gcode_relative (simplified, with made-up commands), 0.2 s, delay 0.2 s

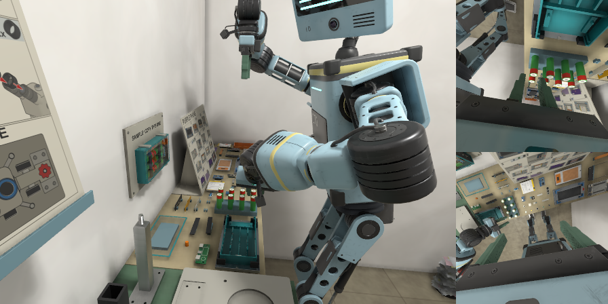R 364 21 446, 0 0 -100, 0 -100 0, 110. L 302 212 91, 1 -63 -78, 100 -4 4, 27. Base. Camera 299 942 458, 12 -94 -31, -99 -14 3

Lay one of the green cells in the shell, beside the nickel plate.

T2 G91 G1 X-0.3 Y-0.5 Z-0.4 A-0.1 B0.0 C0.2 S26.9
